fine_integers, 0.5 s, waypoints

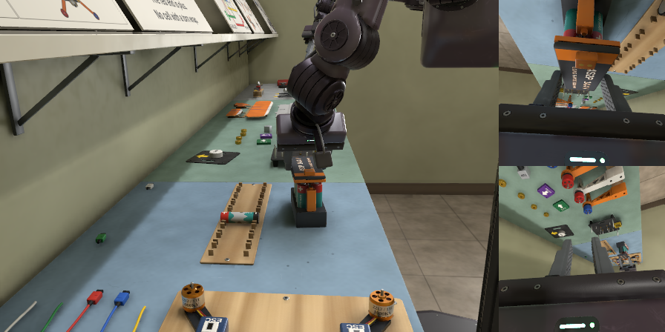R 510 -272 256, 5 64 -76, -100 5 -2, 26. L 284 426 103, 29 -60 -75, 90 44 0, 54. Base. Camera 22 1156 333, 44 -85 -29, -89 -45 -4
50998,-27195,25582,-17612,18477,6261,2607,28417,42616,10334,13165,21036,-4975,5413,0,0,0

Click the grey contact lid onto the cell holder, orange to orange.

51049,-27087,25580,-17617,18483,6264,2608,28121,42268,8934,13172,21031,-5010,4409,-2,6,6
